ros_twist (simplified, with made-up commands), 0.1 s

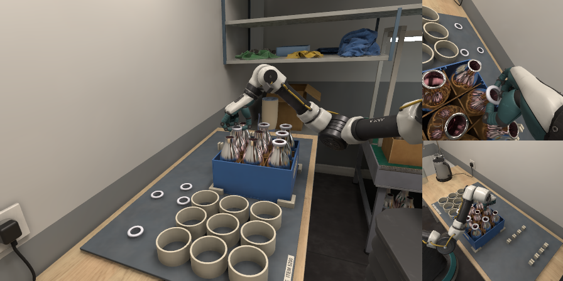R 507 -459 1100, 0 0 -100, 95 32 0, 21, tips 17 22 106, 17 72 107, 7 43 72, -10 41 64, -21 39 58. Base. Camera 408 422 1409, 20 -91 -36, -98 -20 -5

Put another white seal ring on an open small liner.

twist: {linear: {x: 0.000, y: 0.000, z: 0.000}, angular: {x: 0.00, y: 0.00, z: 0.00}}
gripper: {position: 0.023}
thumb: {thumb_x: -0.005, thumb_y: -0.022, thumb_z: 0.001}
index: {index_x: 0.002, index_y: 0.025, index_z: 0.006}
middle: {middle_x: 0.000, middle_y: 0.000, middle_z: 0.010}
ring: {ring_x: 0.001, ring_y: -0.001, ring_z: 0.012}
little: {little_x: 0.000, little_y: 0.000, little_z: 0.000}
cmd_vel: {linear: {x: 0.000, y: 0.000}, angular: {z: 0.00}}
